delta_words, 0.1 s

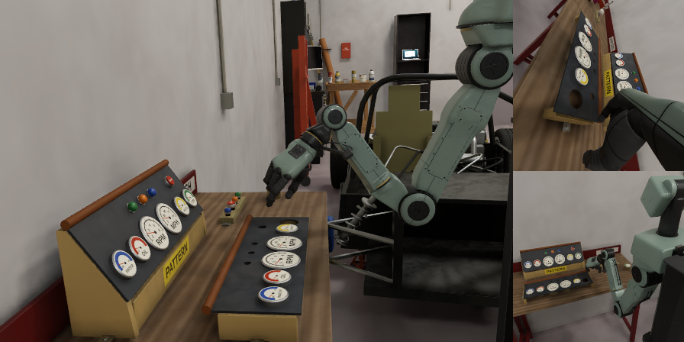R 48 352 1177, -36 88 30, -65 -1 -76, 42, tips 19 14 148, 20 98 150, 8 53 89, -13 49 80. Base. Camera 450, -1 23 97, 100 5 0

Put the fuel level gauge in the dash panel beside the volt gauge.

R left 1 away 53 ccw 1t500500500i500500500m500500500r500500500 B500500500
